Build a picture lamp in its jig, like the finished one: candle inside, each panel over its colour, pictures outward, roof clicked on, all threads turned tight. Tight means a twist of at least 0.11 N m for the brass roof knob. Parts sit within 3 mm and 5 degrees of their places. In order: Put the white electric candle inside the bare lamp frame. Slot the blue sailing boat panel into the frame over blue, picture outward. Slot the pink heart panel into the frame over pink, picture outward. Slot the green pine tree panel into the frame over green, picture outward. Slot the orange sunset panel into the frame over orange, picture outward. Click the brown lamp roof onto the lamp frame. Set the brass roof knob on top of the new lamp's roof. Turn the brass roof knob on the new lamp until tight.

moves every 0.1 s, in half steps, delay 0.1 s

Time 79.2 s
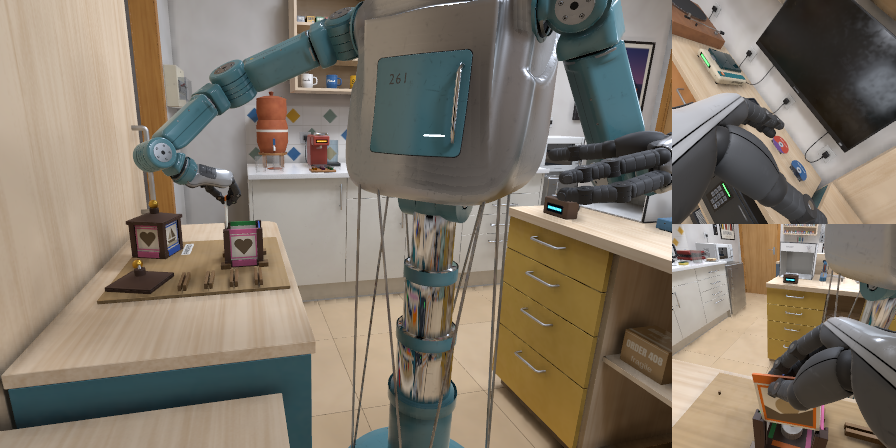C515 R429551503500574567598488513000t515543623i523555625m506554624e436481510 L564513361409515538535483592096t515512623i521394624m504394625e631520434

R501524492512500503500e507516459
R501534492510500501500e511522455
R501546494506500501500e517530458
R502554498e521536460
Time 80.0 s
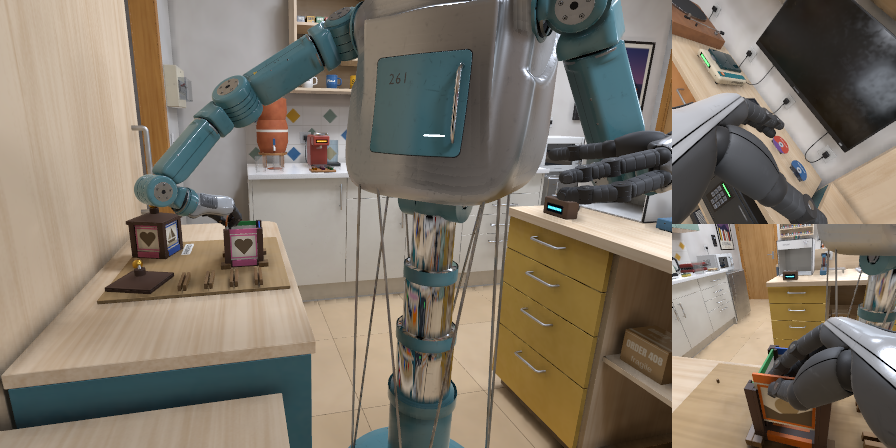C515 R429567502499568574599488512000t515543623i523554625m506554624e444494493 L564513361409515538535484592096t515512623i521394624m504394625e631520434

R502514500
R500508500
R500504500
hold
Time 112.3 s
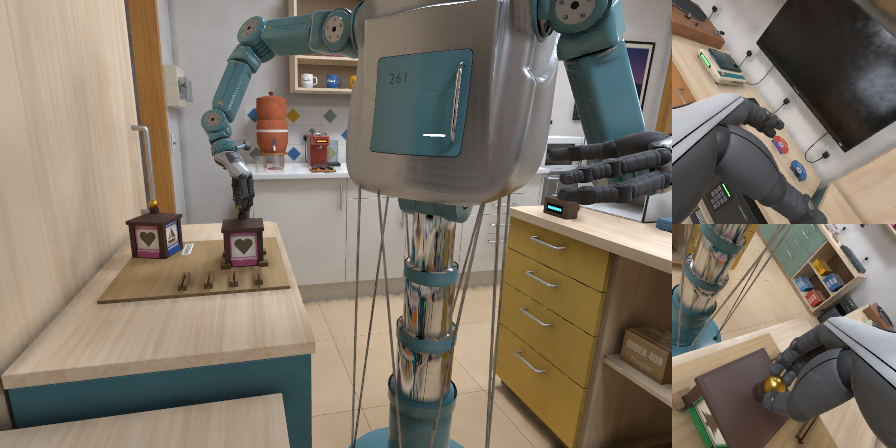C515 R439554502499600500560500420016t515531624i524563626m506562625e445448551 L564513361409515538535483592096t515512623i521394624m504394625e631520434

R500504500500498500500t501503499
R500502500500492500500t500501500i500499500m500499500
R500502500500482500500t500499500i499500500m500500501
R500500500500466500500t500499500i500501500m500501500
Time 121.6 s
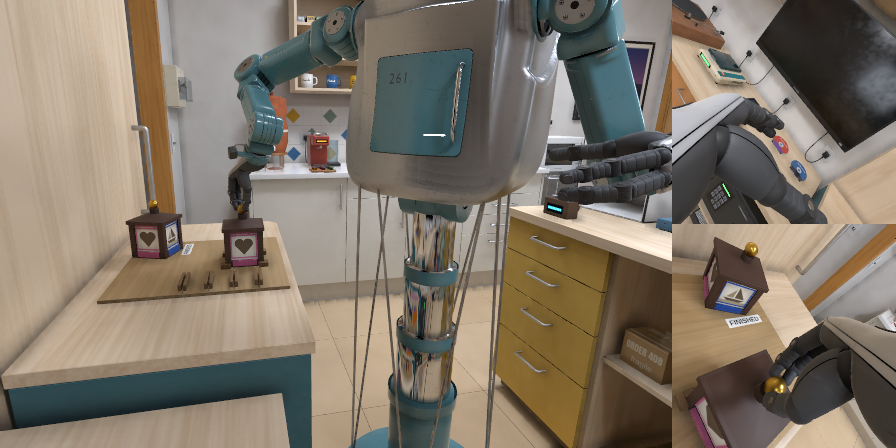C515 R440555502499600500445500584016t515530624i524561625m506562625e444474543 L564513361409515538535483592096t515512623i521394624m504394625e631520434

R500504500498600498500t501512497
R500504500498610498500
R500504498500614498500t501514496i498494498
R500504498500614498500t502513496
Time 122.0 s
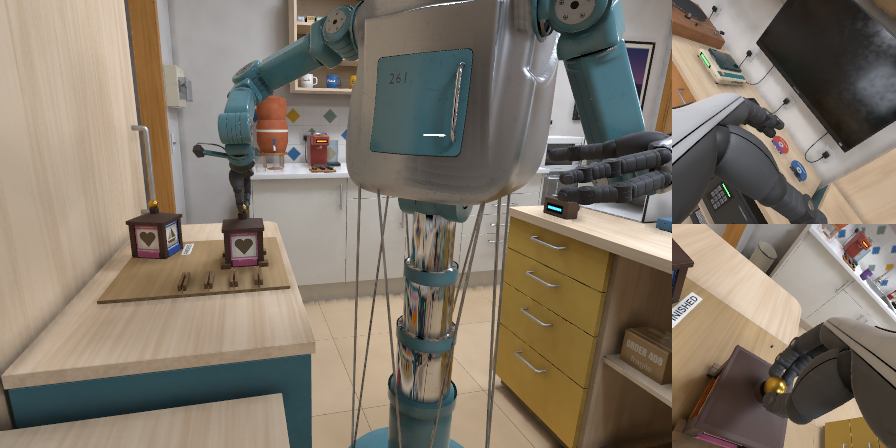C515 R439555502499600500518500598016t515530624i524561625m506562625e443477540 L564513361409515538535483592096t515512623i521394624m504394625e631520434

R500504498498614500500
R500504500498614500500
R498504500498614500500
R498504498498612498500
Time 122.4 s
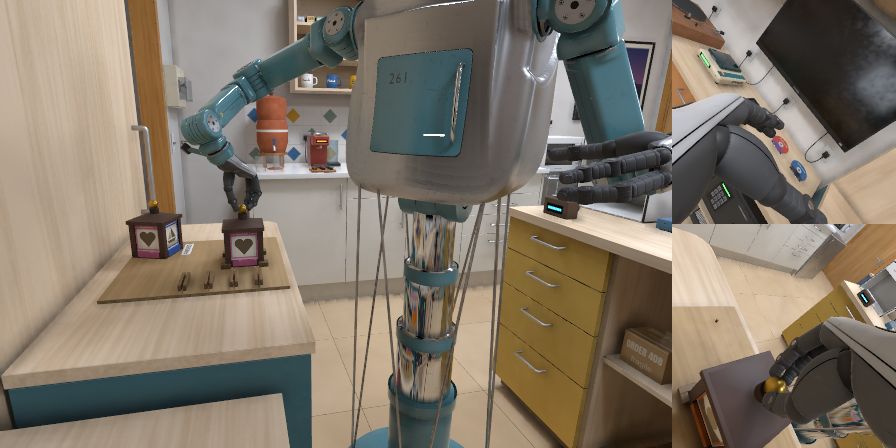C515 R439555502499600500578501562016t515530624i524562625m506562625e443476541 L564513361409515538535483592096t515512623i521394624m504394625e631520434

R498504498498612500500
R498504500498614500500
R498504500498614500500t501514496i499492498
R498504498498614498500
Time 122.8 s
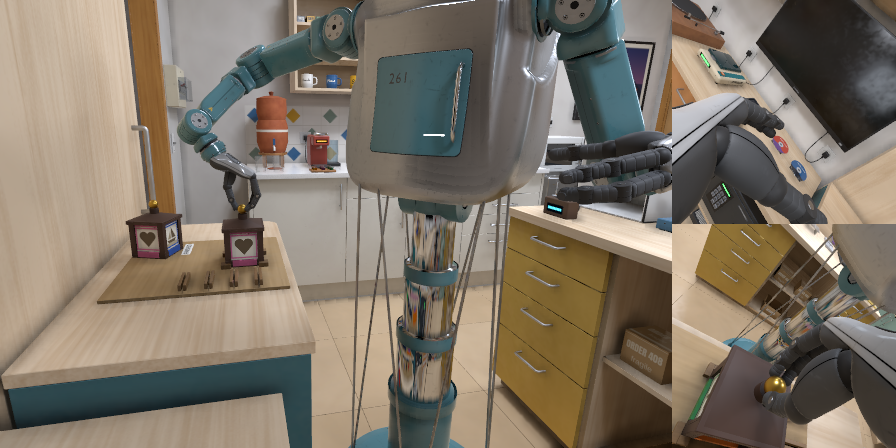C515 R440555502499600500597500476016t515530624i524562625m506562625e444462549 L564513361409515538535484592096t515512623i521394624m504394625e631520434

R498504498498610500500
R498504500500588500500t500514496
R496504502500562500500t500513496i499493498
R496504500500532500500t500512497i499494498
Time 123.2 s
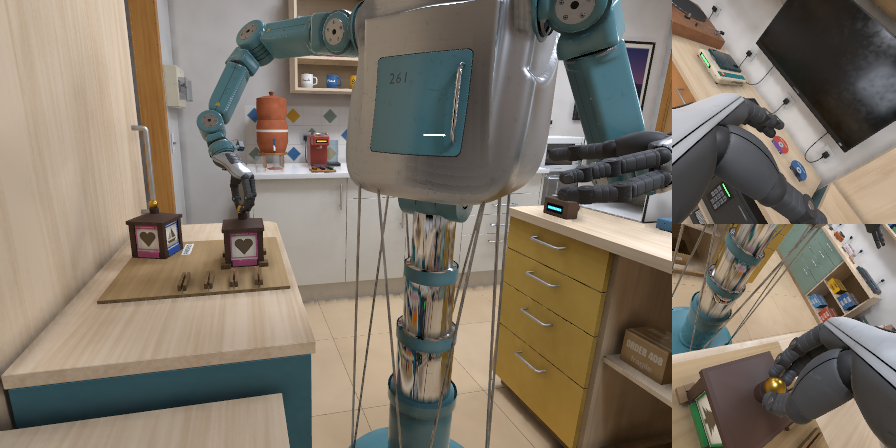C515 R440555502500600500564500423016t515530624i524561625m506562625e445449551 L564513361409515538535484592096t515512623i521394624m504394625e631520434

Rm500495499
R496504500500502502500t501511497
Ri498495498
Rt501510497
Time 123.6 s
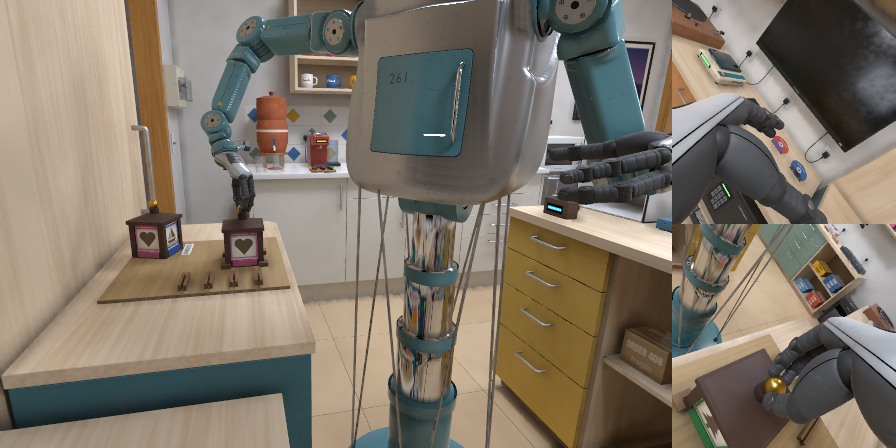C515 R440555502500600500560500420016t515530624i524561625m507562625e445448551 L564513361409515538535484592096t515512623i521394624m504394625e631520434

Rm500496499
Ri499495499
R498504500500496500500t500505499i500497499m500498499
R498502500500488500500t499500500i500499500m500499500
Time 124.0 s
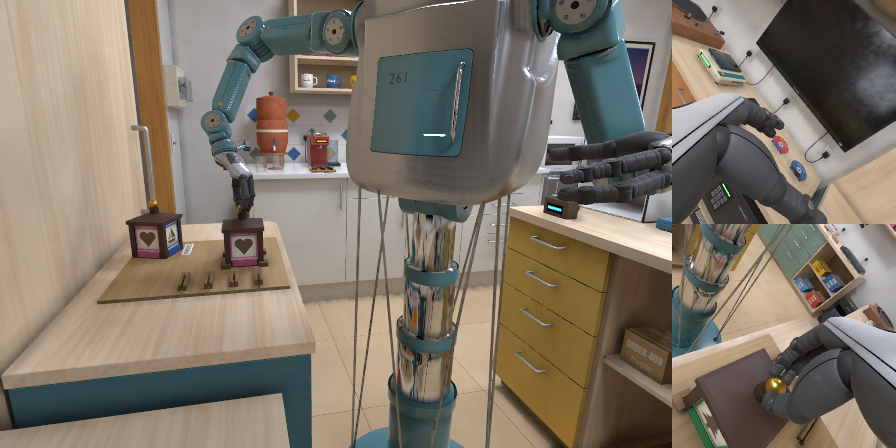C515 R440555502500600500561500421017t515530624i524562625m507563625e445448551 L564513361409515538535484592096t515512623i521394624m504394625e631520434

R498502500500474502500t500499500i500501500m500501500
R498502500500458502500t500499500i500502500m500502500
R498500500500434500500t500498500i500502500m500503500
R498500500502410500500t500497500i500503500m500503500
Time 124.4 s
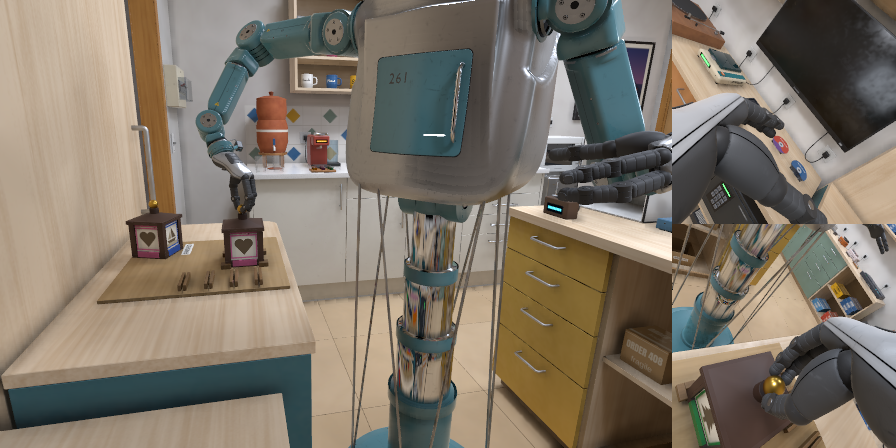C515 R439555502500600499582500443021t515528624i524564625m507564625e444453550 L564513361409515538535483592096t515512623i521394624m504394625e631520434

R498500500502394502500t500496500i500504500m500504500
R498500500502388502500t500497500i500504500m500504500e497578475
R498500500502388502500t500499500
R500500498502386502500
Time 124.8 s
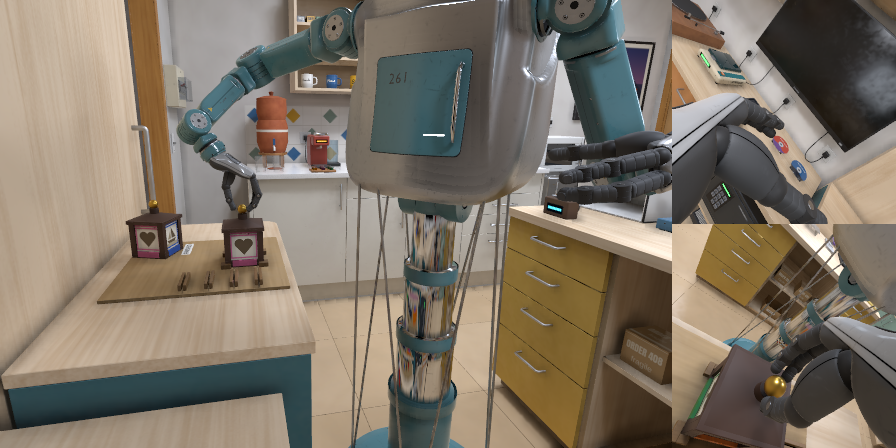C515 R439555502499600499599501517029t515525624i524568625m507569625e444469546 L564513361409515538535483592096t515512623i521394624m504394625e631520434

R502500500502386500500i499501500
R500500498502386500500
R502500498502388500500
R502500498502388502500
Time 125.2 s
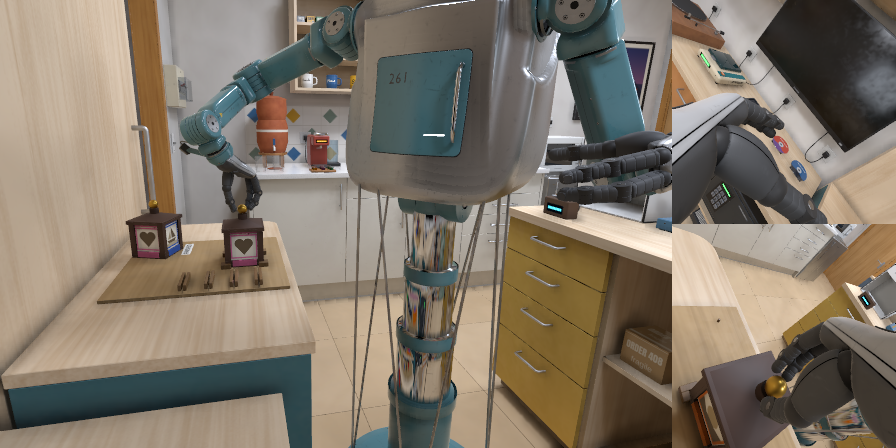C515 R439555502500600500554501584029t515525624i524569625m507569625e443477540 L564513361409515538535483592096t515512623i521394624m504394625e631520434

R502500500500388502500t500499500
R502500500500388500500
R500500500502388500500
R500500500502390502500
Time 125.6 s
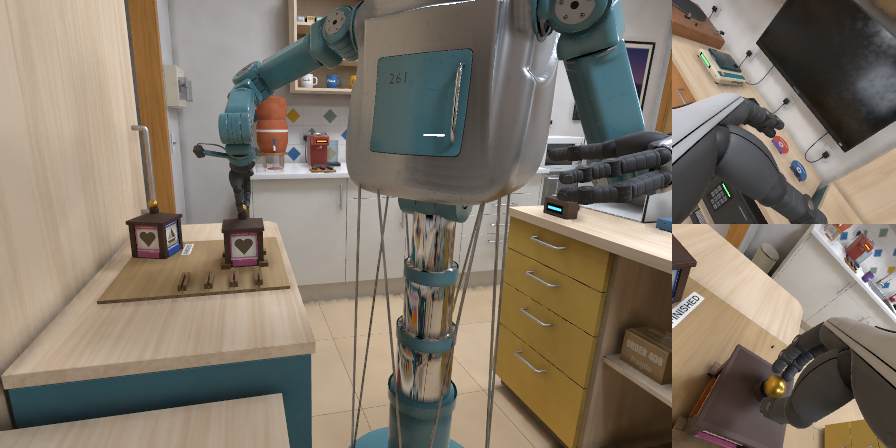C515 R439555502500600499485500599030t515524624i523569625m507569625e443477540 L564513361409515538535483592096t515512623i521394624m504394625e631520434

R500500500500404502500
R500500500500428500500
R500500500500456500500
R500500500500480500500
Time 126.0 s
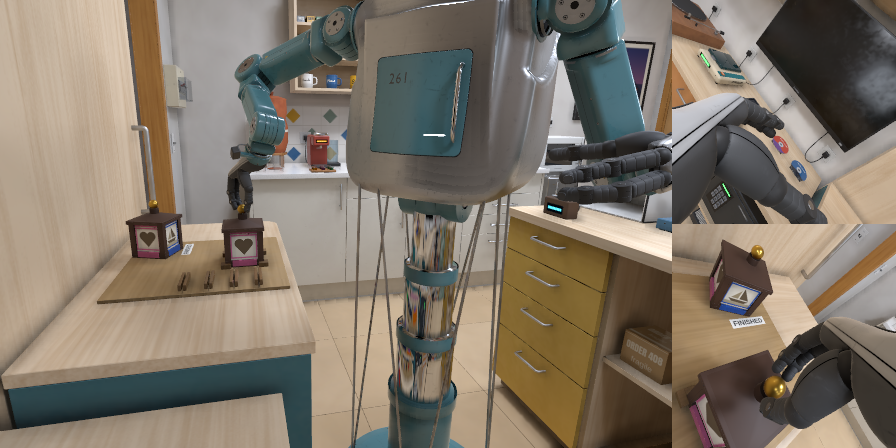C515 R440555502499600500430500572030t515524624i523569625m507569625e444473544 L564513361409515538535484592096t515512623i521394624m504394625e631520434

hold
hold
Rt500502500i500497500m500497500
Rt500504500i500495500m500495500
hold
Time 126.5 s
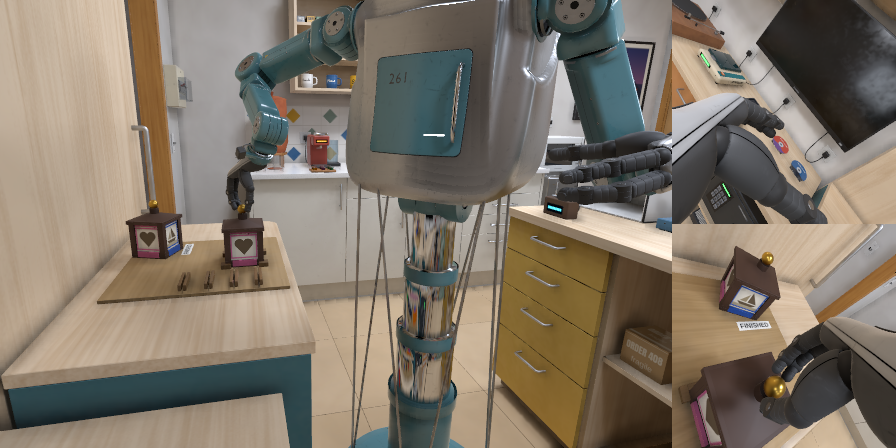C515 R440555502499600500427500568026t515526624i523567625m507567625e444471545 L564513361409515538535483592096t515512623i521394624m504394625e631520434

Rt500503500i500496500m500495500
Rt500503500
Rt500503500
Rt500499500
Rt501509497i499494498m499494497
Rt502520493i499489496m499489495
Rt502523492i498488496m499488495
R500500500500502500500t502521493
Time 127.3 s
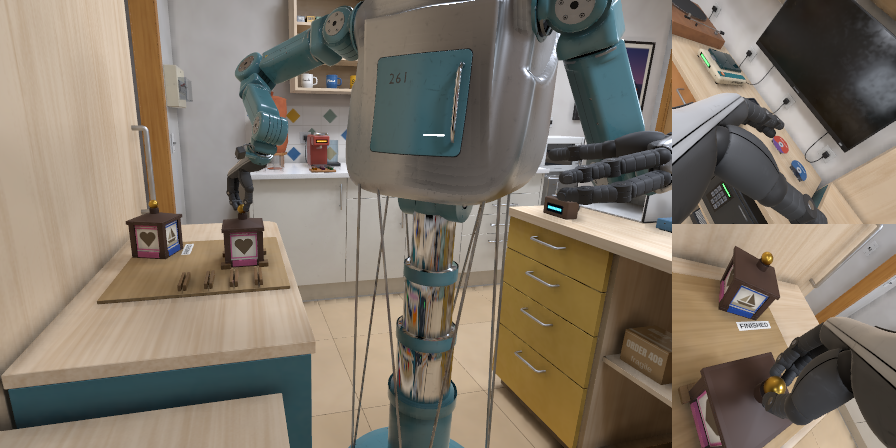C515 R440555502499600500427500568016t515531623i524561625m506562625e444472545 L564513361409515538535483592096t515512623i521394624m504394625e631520434

R500502500500508500500
R500502500500518500500t502517494i499491497m500491496
R500504500500534500500t501512497i500494499m500494498
R500504500500552500500i499493498
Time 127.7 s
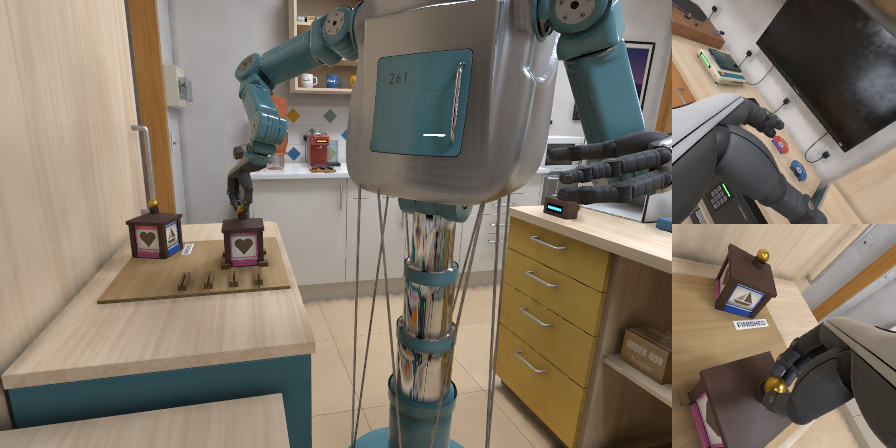C515 R440555502499600500431500573015t515531623i523561625m506561625e444472545 L564513361409515538535483592096t515512623i521394624m504394625e631520434

R498504500498578500500
R498506500498600500500t501512497i499494498
R500504498500612498500t502511497i499495499m499494498
R500504498500614498500t502510497i499496499m499495498
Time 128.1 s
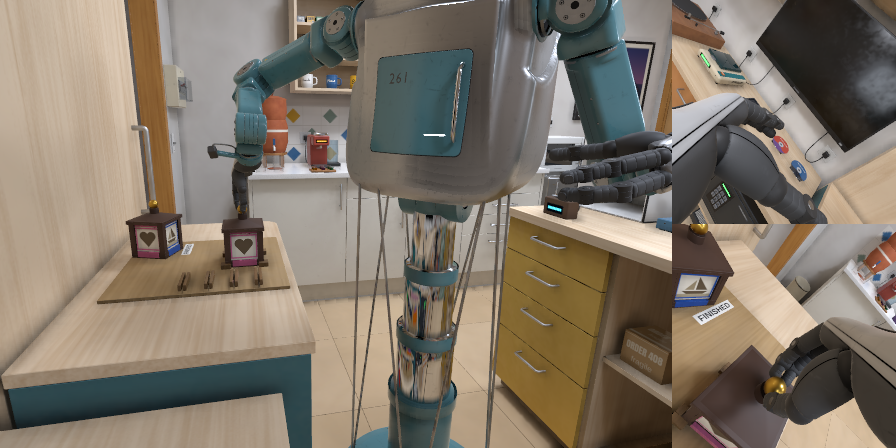C515 R439555502499600499487500599016t514530624i524561625m507562625e443478540 L564513361409515538535483592096t515512623i521394624m504394625e631520434

R498506498498614500500t502509498
R498506498498614500500t502508498
R498504500498614498500t502507498
R498504500498614498500t501508498
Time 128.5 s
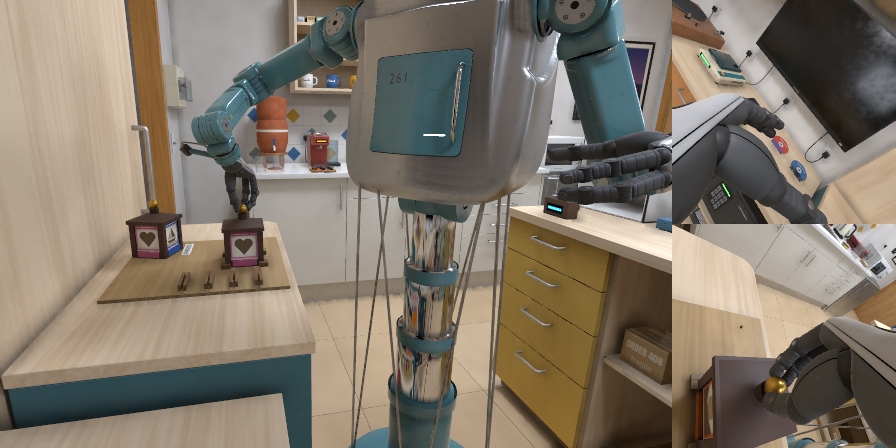C515 R439555502499600500564501577016t515530624i523562625m506562625e443476541 L564513361409515538535484592096t515512623i521394624m504394625e631520434

R498506500500614500500t501509498
R498504498500614500500t501510497i499494498
R498504500498614500500t501511497
R498504500498614500500
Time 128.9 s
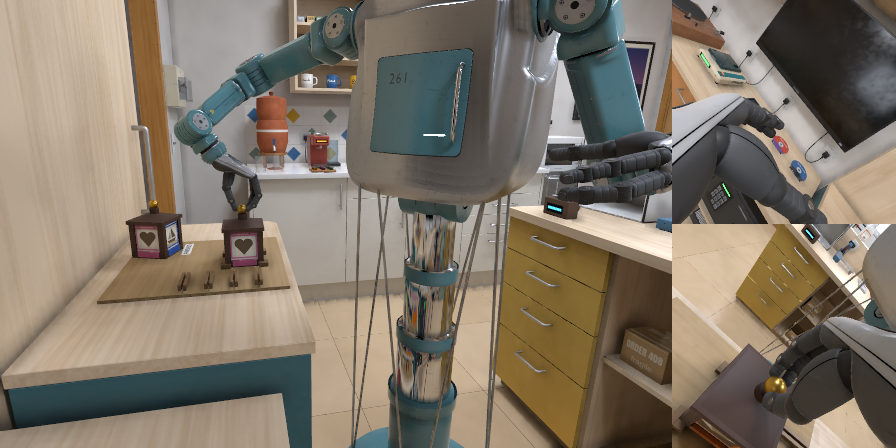C515 R440555502500600500600500506016t515530624i523561625m506562625e444466548 L564513361409515538535484592096t515512623i521394624m504394625e631520434

R498504498498614500500t501512497m500494498
R498504498498610500500
R496504500500588500500
R496504502500562500500
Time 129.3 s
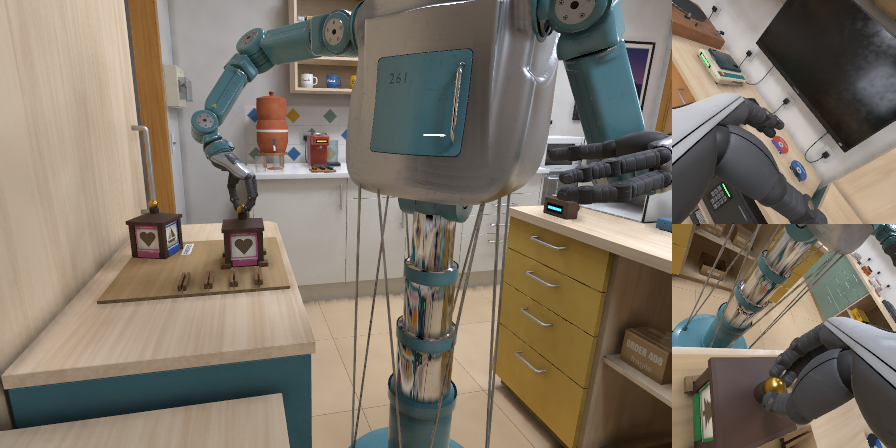C515 R440555502499600500575500434016t515530624i523561625m506561625e444450550 L564513361409515538535484592096t515512623i521394624m504394625e631520434

R496504502500532500500
hold
Rt501510497m500495498
hold
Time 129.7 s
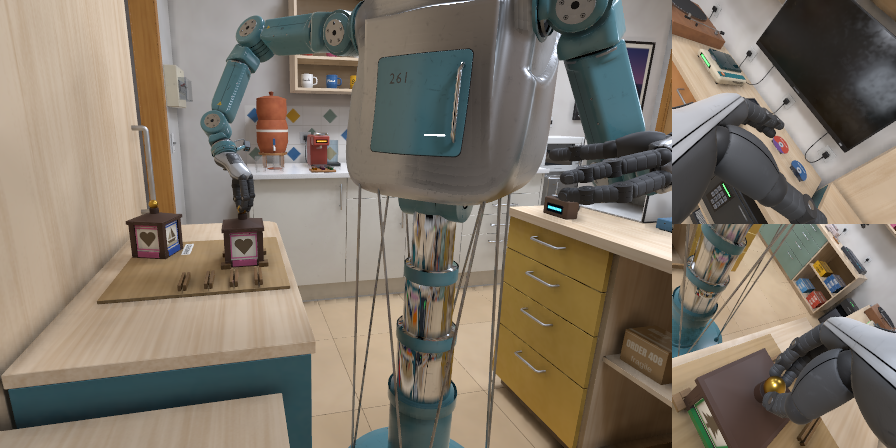C515 R440555502500600500560500420016t515530624i523561625m506561625e445448550 L564513361409515538535484592096t515512623i521394624m504394625e631520434

hold
R496504500500494502500t500505499i500497499m500498499
R496502500500482502500t500500501i500499500m500499500
R498502500500466500500t500499500i500501500m500501500
